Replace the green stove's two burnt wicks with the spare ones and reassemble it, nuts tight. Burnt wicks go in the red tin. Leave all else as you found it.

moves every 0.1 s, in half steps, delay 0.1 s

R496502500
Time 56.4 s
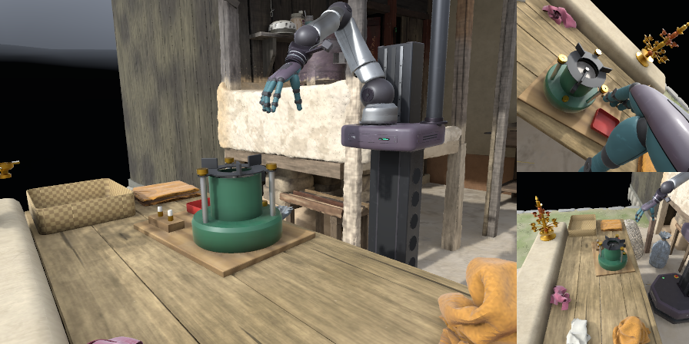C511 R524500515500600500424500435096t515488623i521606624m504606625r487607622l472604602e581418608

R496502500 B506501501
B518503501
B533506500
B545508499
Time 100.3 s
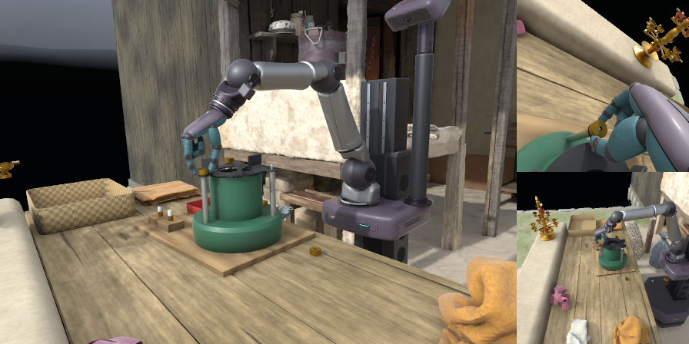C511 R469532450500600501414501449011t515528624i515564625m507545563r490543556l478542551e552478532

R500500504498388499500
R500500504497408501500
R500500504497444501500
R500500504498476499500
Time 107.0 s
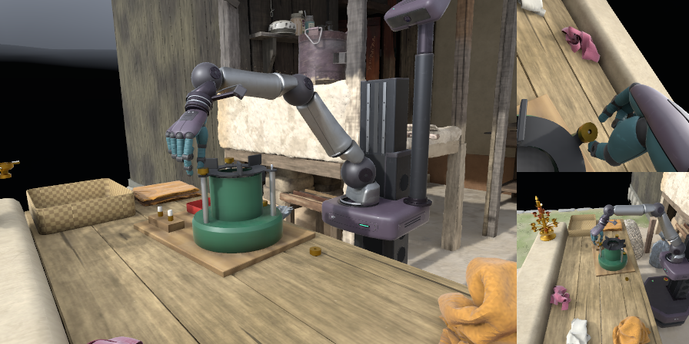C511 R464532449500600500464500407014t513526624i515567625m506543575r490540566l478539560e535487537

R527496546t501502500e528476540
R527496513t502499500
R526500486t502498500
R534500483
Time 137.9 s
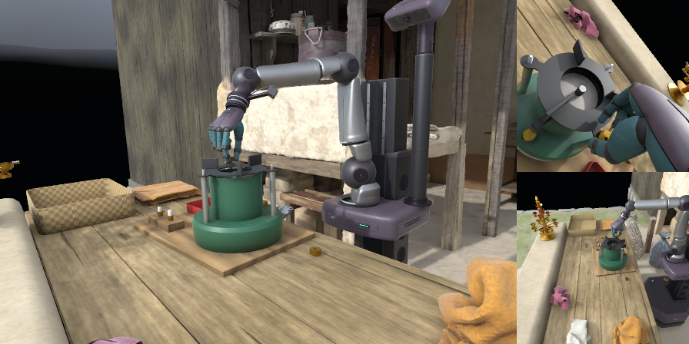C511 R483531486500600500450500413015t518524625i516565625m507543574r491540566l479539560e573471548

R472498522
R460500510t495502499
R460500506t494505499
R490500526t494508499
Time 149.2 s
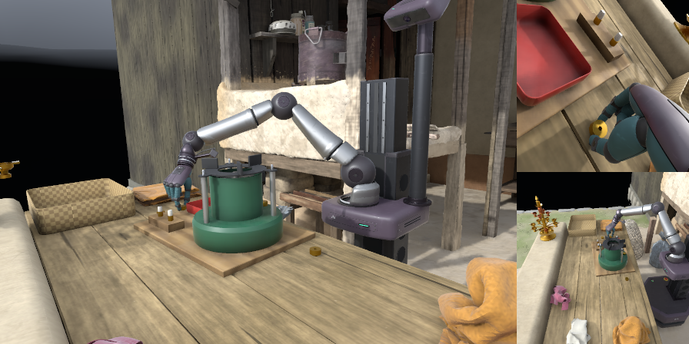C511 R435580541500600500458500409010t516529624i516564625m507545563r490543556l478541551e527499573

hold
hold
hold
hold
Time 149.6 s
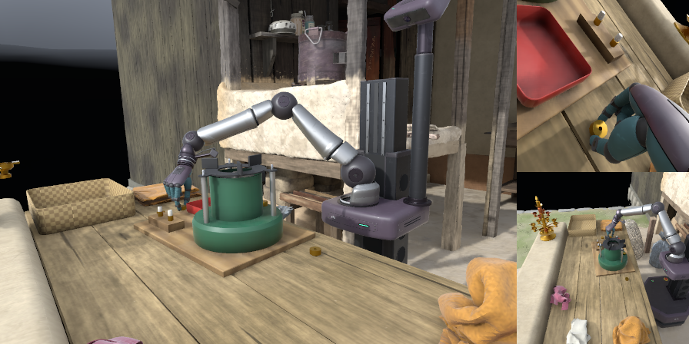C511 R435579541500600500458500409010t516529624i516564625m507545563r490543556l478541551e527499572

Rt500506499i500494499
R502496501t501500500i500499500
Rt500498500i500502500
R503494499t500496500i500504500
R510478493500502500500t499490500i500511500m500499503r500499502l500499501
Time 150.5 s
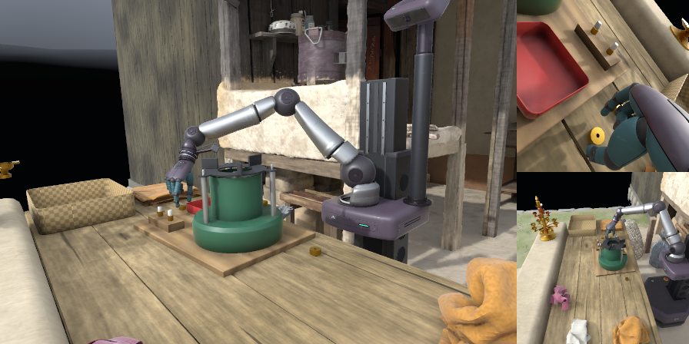C511 R439572538500600499456499410036t515511624i515582626m507543568r490540561l479539555e533492570

R572418436494510504500r500500502l500500502
R573422433494512504500
R576424432494512504500r500500502l500500502
R577424430494512504500r500500502
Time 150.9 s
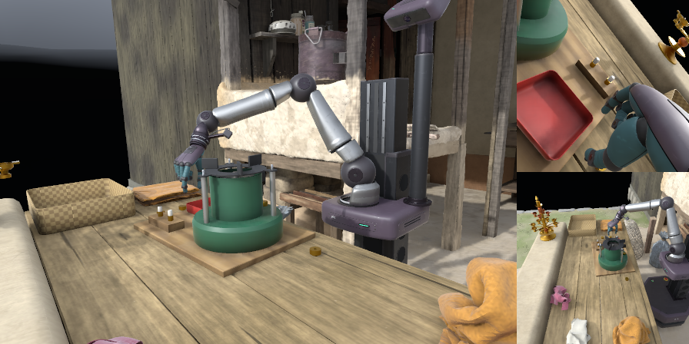C511 R450558526497600496450495414038t515510624i515583626m506543574r490540563l478539557e549480564

R578426428494512504500r500500502l500500502
R580430429494512504500r500500502
R580432427494514504500l501500501
R580434427494514504500
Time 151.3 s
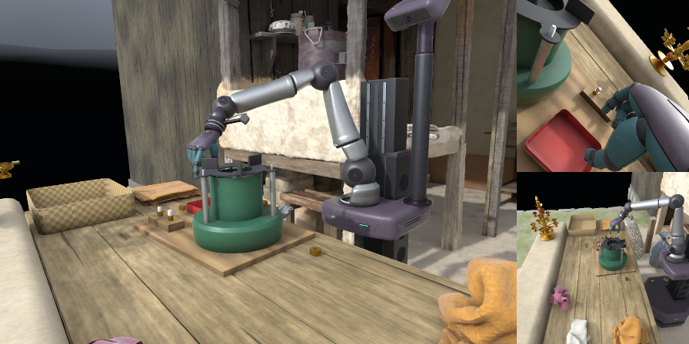C511 R464545513494600493444491418038t515510624i515583626m506543574r490540566l478539559e566473556

R580434427493514506500
R580436427493512506500
R581438425494512504500
R581442425494512504500
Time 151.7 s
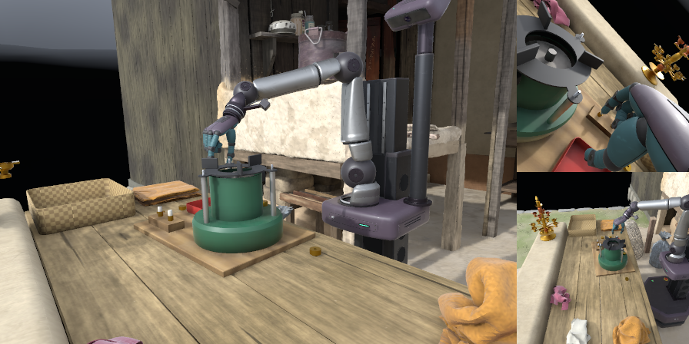C511 R477533500490599490437485423038t515510624i515583626m506543574r490540566l479539560e584470547

R582444424494514504500
R584450424494514504500
R581458425494514504500e591514465
R567480441494510504500
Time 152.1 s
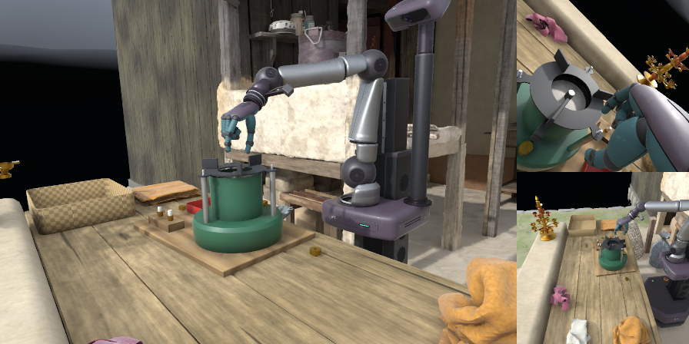C511 R492524486486598487431481430038t515510624i515583626m506543574r490540566l479539560e601471541

R547500456495508502500
R526508477
hold
hold
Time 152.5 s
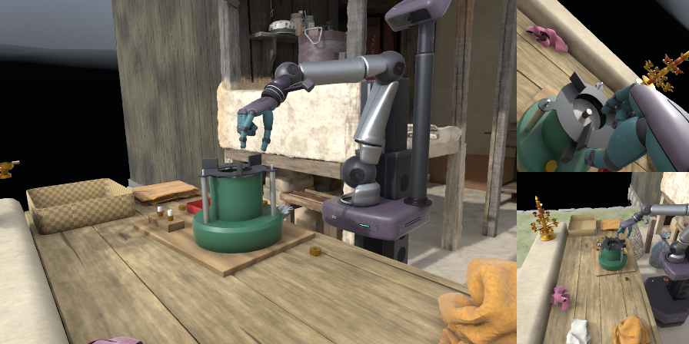C511 R500523478484598485429479433038t515510624i515583626m506543574r490540566l479539560e607472538

hold
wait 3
R496500503
hold
hold
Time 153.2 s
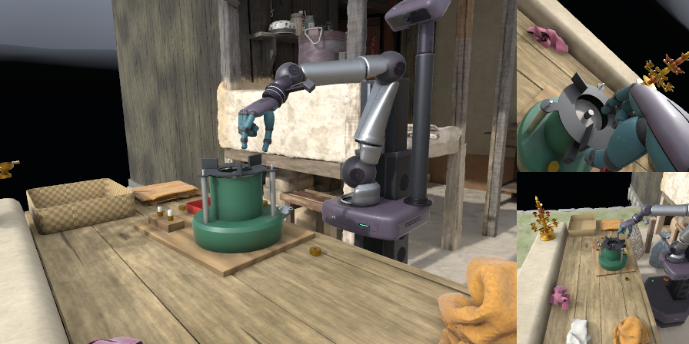C511 R500523478485598485429479433038t515510624i515583626m506543574r490540566l479539560e607472538

hold
R499514502
R499528502
R499538502
R499538502499500502500
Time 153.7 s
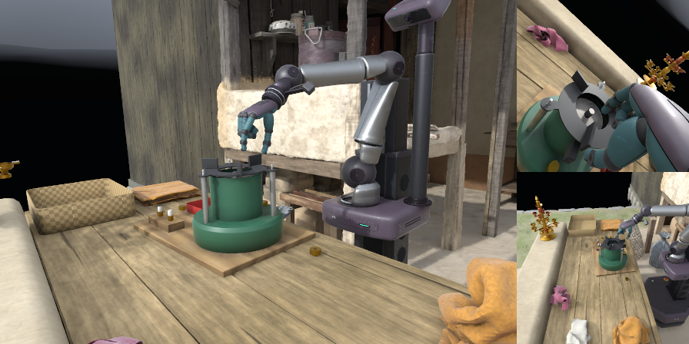C511 R499526478485598485429479433038t515510624i515583626m506543574r490540566l479539560e606472539

R501528503
hold
hold
hold
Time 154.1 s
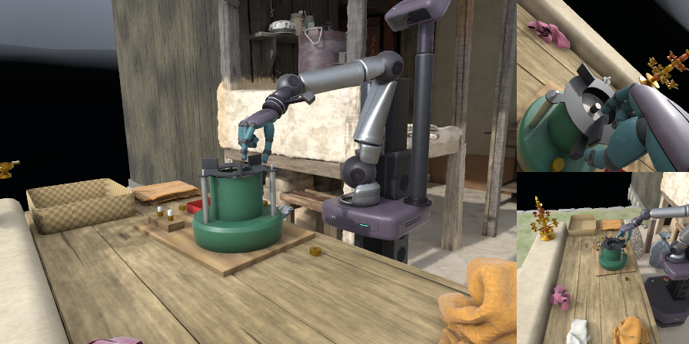C511 R499531478484598485429478433038t515510624i515583626m506543574r490540566l479539560e606472539

Rt500505500i500496500
R499500502
Ri500496500
Rt500504500i500495500
Ri500495500
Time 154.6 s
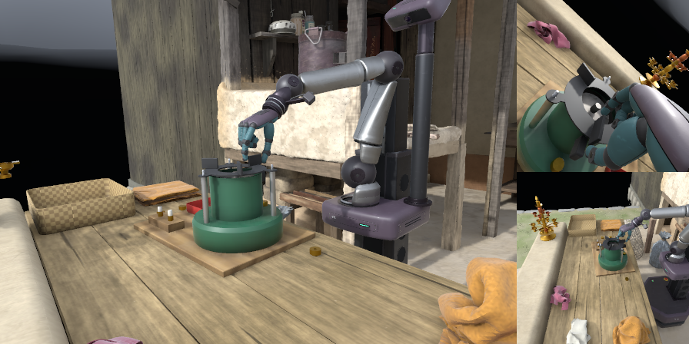C511 R499531478484598485429478433032t515515624i515579626m506543574r490540566l479539560e606472539

Rt500504500i500494500
Rt500504500i500494500
Rt500500499i500498500
Rt501508499i501491498m500500499r500500499l500500499
Rt501517497i501482496m500500497r500500497l500500497
Rt502523495i503477494
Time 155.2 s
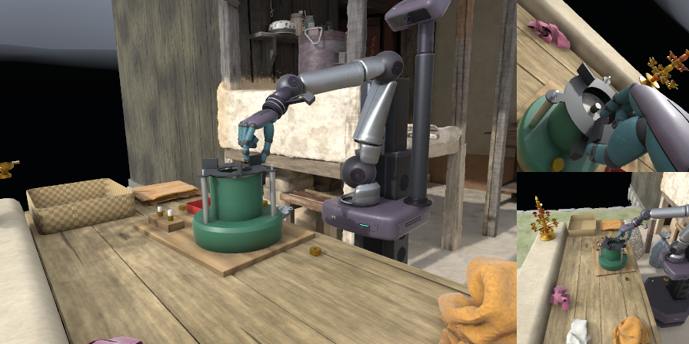C511 R499531478484598485429478433026t515518624i516574626m506543573r490540565l479539559e606472539

Rm500500497r500500497l501500497
Rt502524495i503477494m500500497r500500497l501501498
Rm500500497l501501498
R499490502m501500497r500500497l500500498
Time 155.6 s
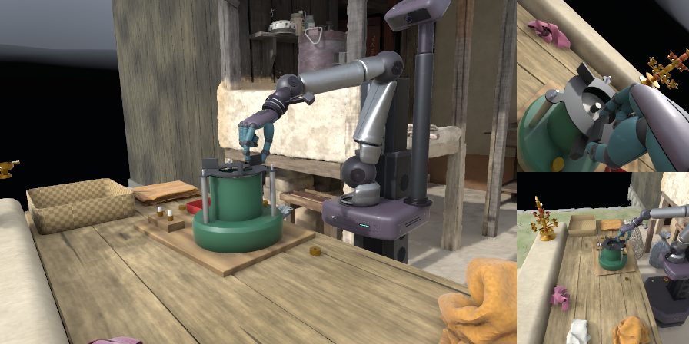C511 R499531478484598485429478433024t515519624i516573626m506543568r491540561l479540555e606472539

R499480502
R499468502i502476493m500500497r500500497l500500498
R502462501
R502464501
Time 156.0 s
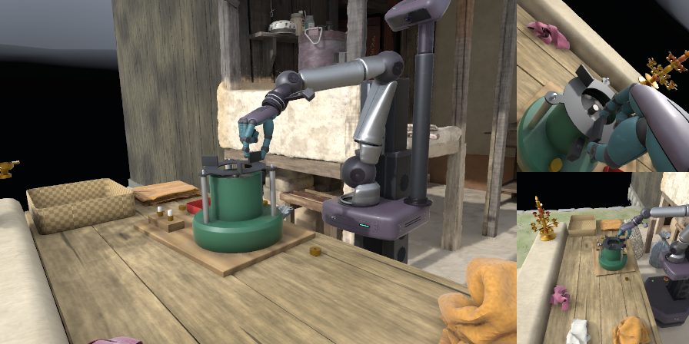C511 R499527478484598486429479433024t515519624i515573626m506543565r491540558l479540553e606472539

R501468503m500501498r499501499l500501499
hold
R499488502
R499492502m500501499r500501499l500501499
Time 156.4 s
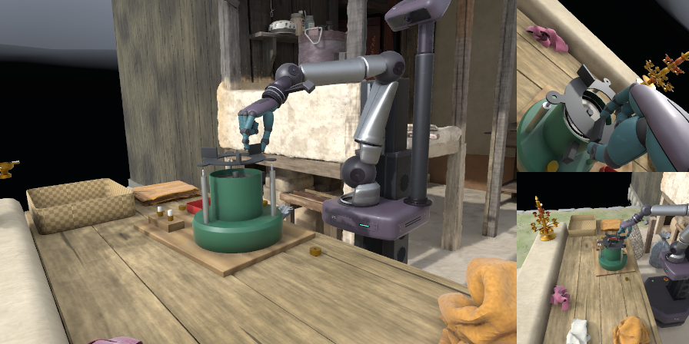C511 R499523478484598486429479433025t515519624i515573625m506544563r490541557l479541552e607472539

hold
R501496503
Rr500502499
hold
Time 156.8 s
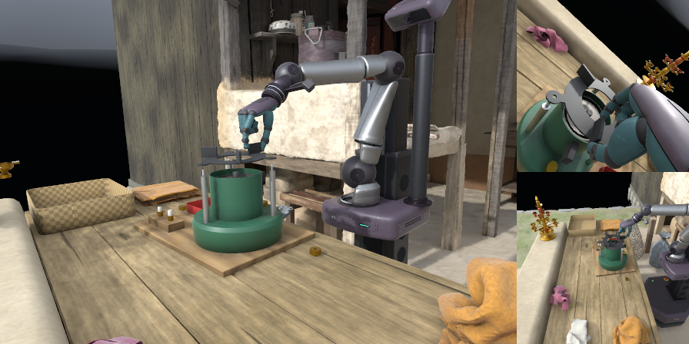C511 R499523478484598486429479433025t515519624i515573625m506545563r490542556l478542551e607472539

Re494498517
Re489496528
R499496502e487496532
Re488496530
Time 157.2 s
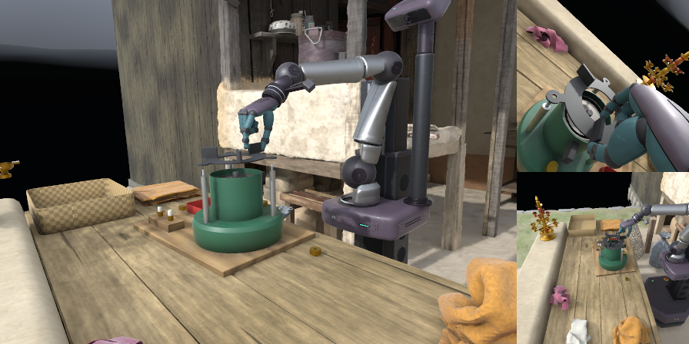C511 R499523478484598486429479433025t515519624i515573625m506545563r490543556l478542551e605472543

Re490498526
Re490498526
Re489498524
Re490498522
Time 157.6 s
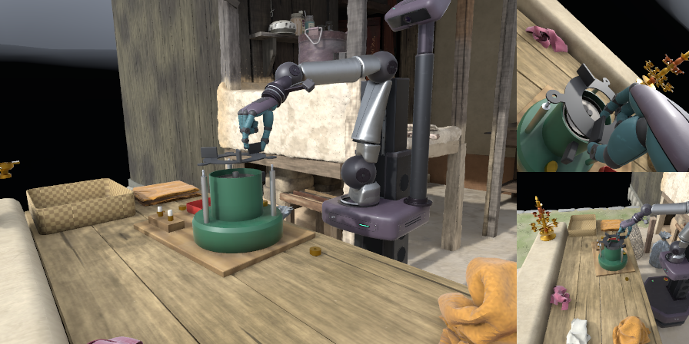C511 R499523478484598486429479433025t515519624i515573625m506545563r490543556l478542551e603471547

Re492498523
hold
Re491500520
Re490500522
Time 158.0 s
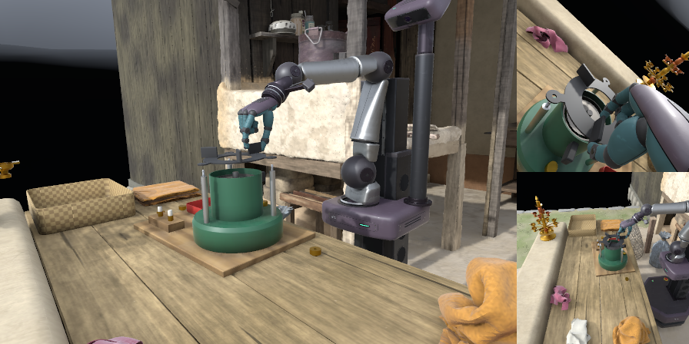C511 R499523478484598486429479433025t515519624i515573625m506545563r490543556l478542551e601471550

hold
R503488499e492500516
R504476491497502501500
R513468473
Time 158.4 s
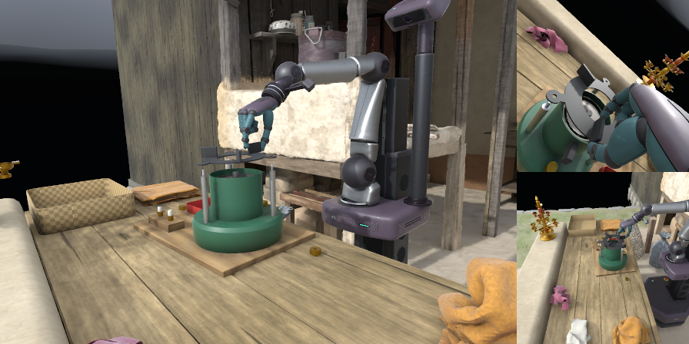C511 R500521478485598486428479433025t515519624i515573625m506545563r490543556l478542551e600471553

R520468452498500504500t501523494
R534480428
R546492407
R556508394
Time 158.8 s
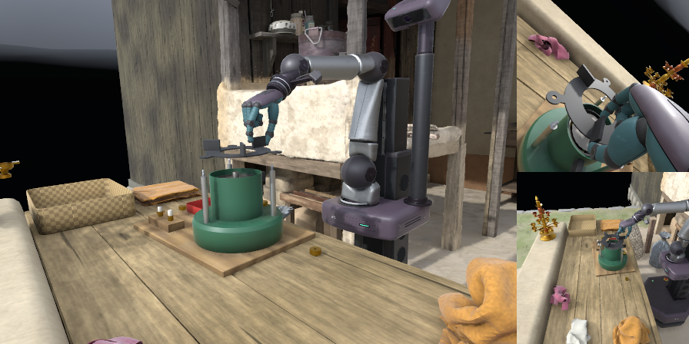C511 R504518466484598486429478433025t514519624i514573625m506545563r490543556l478542551e597470552

R564518391496500503500
R571528394
R577534401
R583540407
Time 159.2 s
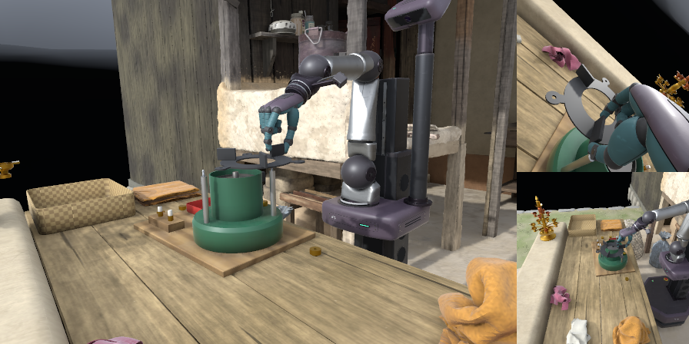C511 R516523447483597485429478433025t514519624i515573625m506545563r490543556l478542551e591470549

R586546414
R592552421
R593556429496500503500
R596560437
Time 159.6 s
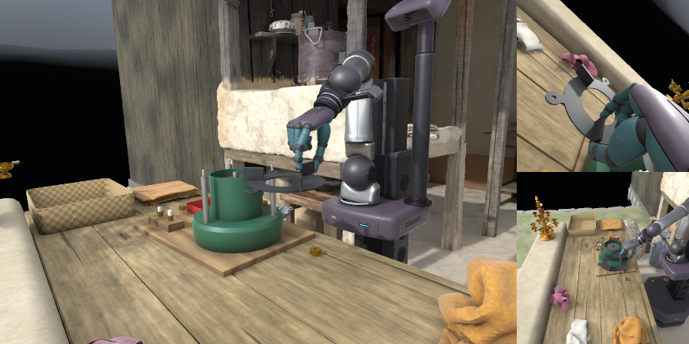C511 R532533432483597485429477433025t514519624i515573625m506545563r490543556l478542551e583470543

R596564441
R596570450
R595576456
R592582464
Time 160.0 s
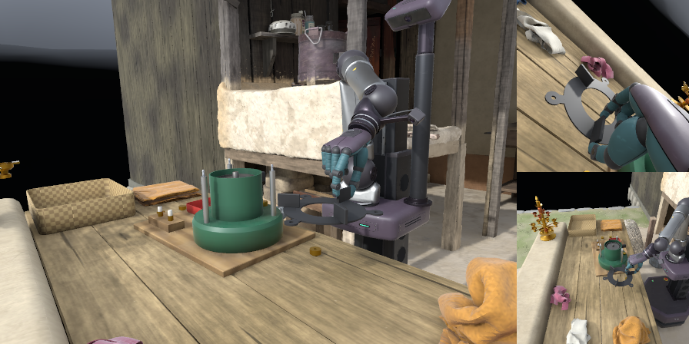C511 R549546422482597485429477434025t514519624i515573625m506545563r490543556l478542551e577471534

R589588466
R578594475
R566596482
R547590489
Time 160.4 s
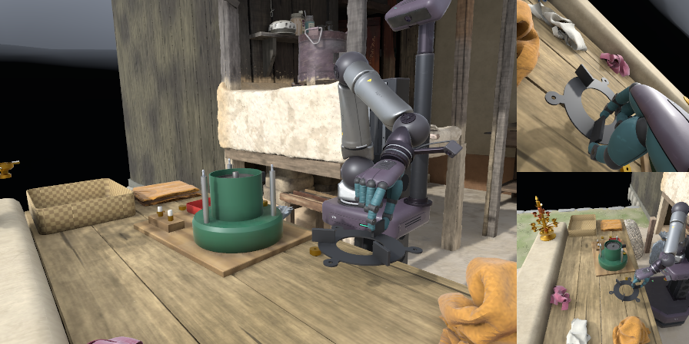C511 R563562416482597485429477434025t514519624i515573625m506545563r490543556l478542551e573475520

R531580495
R516564499
R506546501
R501528503
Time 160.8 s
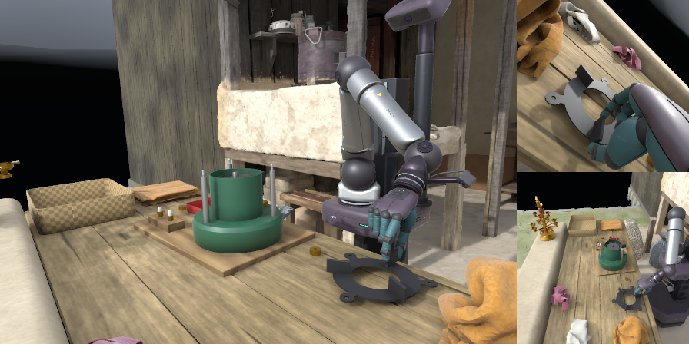C511 R567575415482597485429477434025t514519624i515573625m506545563r490543556l478542551e572478511

R501512503
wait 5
R501494503
hold
hold
hold
